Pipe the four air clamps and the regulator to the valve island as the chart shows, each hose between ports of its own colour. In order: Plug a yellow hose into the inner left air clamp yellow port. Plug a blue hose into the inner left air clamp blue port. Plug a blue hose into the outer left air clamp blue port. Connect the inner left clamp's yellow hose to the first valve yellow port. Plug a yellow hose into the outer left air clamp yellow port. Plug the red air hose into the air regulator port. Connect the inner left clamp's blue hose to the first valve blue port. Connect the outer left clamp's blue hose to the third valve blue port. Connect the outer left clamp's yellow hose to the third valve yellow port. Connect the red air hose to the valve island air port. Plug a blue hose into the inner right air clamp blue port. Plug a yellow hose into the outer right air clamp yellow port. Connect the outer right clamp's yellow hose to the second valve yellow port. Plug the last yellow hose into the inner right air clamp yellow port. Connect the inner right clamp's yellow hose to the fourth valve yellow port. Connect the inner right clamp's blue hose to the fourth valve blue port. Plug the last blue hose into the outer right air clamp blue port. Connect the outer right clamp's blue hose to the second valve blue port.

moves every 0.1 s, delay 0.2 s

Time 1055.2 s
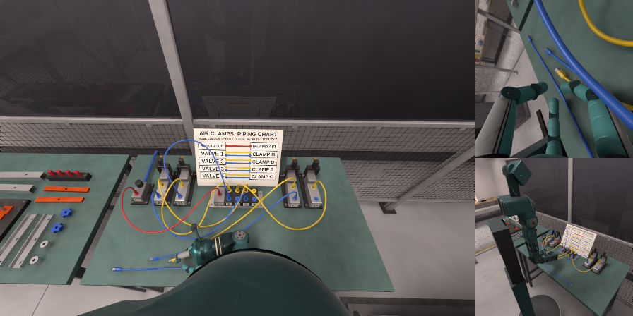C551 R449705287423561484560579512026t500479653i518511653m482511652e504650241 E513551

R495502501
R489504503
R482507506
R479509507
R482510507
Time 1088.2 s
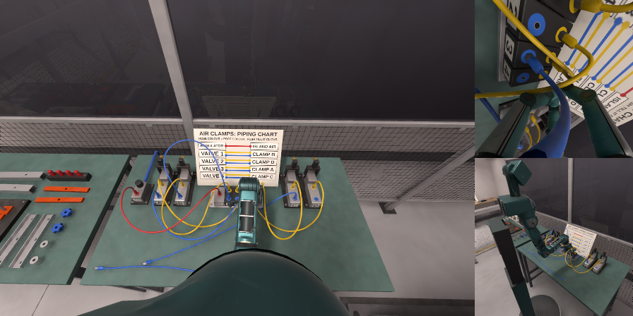C551 R521691358521568571511427567000t500501651i509505651m492505654e505647264 E513551

hold
hold
hold
hold
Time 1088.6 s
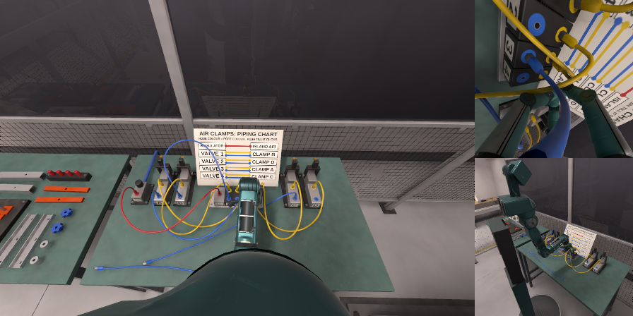C551 R521691358521568571511427567000t500501651i509505651m492505654e505647264 E513551

hold
hold
hold
hold
hold
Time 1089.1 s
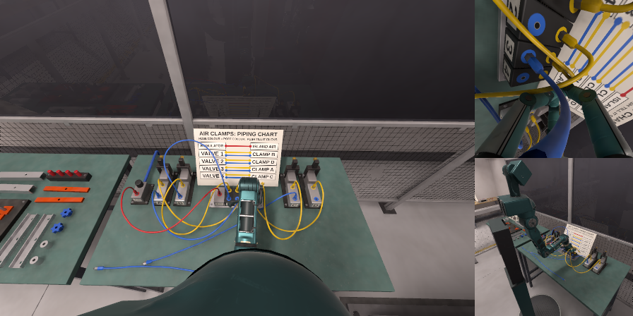C551 R521691358521568571511427567000t500501651i509505651m492505654e505647264 E513551

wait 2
R500497500
R500494499
R500490499
R500487498
